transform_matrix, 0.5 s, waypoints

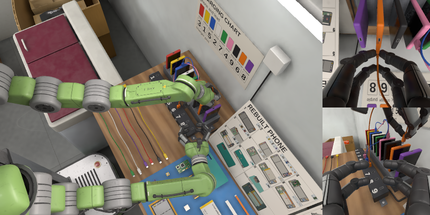R 649 -160 160, 39 89 -24, 92 -40 0, 24, tips 18 -20 131, 18 20 130, -18 20 131, -18 -20 130. L 782 -102 214, 61 0 -79, 0 100 0, 2, tips 18 12 146, 18 -7 147, -18 -5 149, -18 5 148. Base. Camera 366 -433 1172, 19 37 -91, 87 -49 -2
right matrix: 0.094 0.915 0.392 0.649 0.221 -0.403 0.888 -0.160 0.971 0.003 -0.240 0.160; gripper: 0.024; thumb: 0.018 -0.020 0.131; index: 0.018 0.020 0.130; middle: -0.018 0.020 0.131; ring: -0.018 -0.020 0.130
left matrix: -0.789 -0.005 0.614 0.782 -0.006 1.000 0.000 -0.102 -0.614 -0.004 -0.790 0.214; gripper: 0.002; thumb: 0.018 0.012 0.146; index: 0.018 -0.007 0.147; middle: -0.018 -0.005 0.149; ring: -0.018 0.005 0.148
base: 0.000 0.000 0.000

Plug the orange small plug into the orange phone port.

right matrix: 0.094 0.915 0.392 0.649 0.221 -0.403 0.888 -0.159 0.971 0.004 -0.240 0.161; index: 0.018 0.021 0.130; middle: -0.018 0.020 0.130; ring: -0.018 -0.020 0.131
left matrix: -0.790 -0.004 0.614 0.780 -0.006 1.000 0.000 -0.100 -0.614 -0.004 -0.790 0.214; gripper: 0.000; thumb: 0.018 -0.003 0.139; index: 0.018 0.015 0.135; middle: -0.018 0.022 0.133; ring: -0.018 -0.022 0.133
